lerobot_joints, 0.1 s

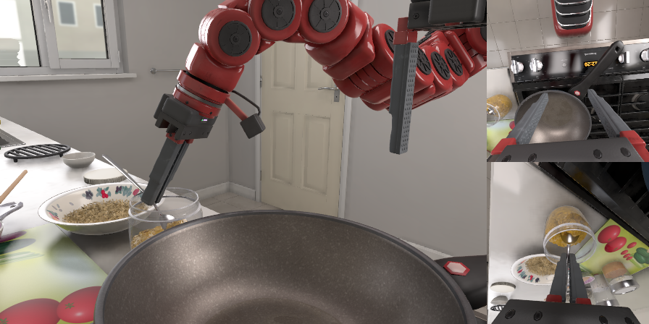R joints 55 18 -30 15 -48 -32 39, 693 -438 1005, 33 -33 -89, 88 46 15, 5. L joints -80 37 31 3 -20 -37 11, 585 -105 1107, 0 0 -100, 0 100 0, 80. Torso joints 740. Camera 925 -1 1176, -65 -71 -26, -73 68 -1
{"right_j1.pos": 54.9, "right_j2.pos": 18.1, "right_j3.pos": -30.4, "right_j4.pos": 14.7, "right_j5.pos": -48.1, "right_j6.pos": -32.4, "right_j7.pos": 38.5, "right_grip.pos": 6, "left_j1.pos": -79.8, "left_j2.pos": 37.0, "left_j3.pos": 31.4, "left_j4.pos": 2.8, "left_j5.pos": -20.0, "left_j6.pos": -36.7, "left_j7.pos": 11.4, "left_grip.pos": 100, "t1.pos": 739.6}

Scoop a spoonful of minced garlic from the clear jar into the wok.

{"right_j1.pos": 56.2, "right_j2.pos": 21.8, "right_j3.pos": -27.2, "right_j4.pos": 12.6, "right_j5.pos": -32.9, "right_j6.pos": -34.3, "right_j7.pos": 44.4, "right_grip.pos": 0, "left_j1.pos": -79.7, "left_j2.pos": 37.0, "left_j3.pos": 31.4, "left_j4.pos": 2.8, "left_j5.pos": -20.1, "left_j6.pos": -36.7, "left_j7.pos": 11.4, "left_grip.pos": 100, "t1.pos": 739.4}
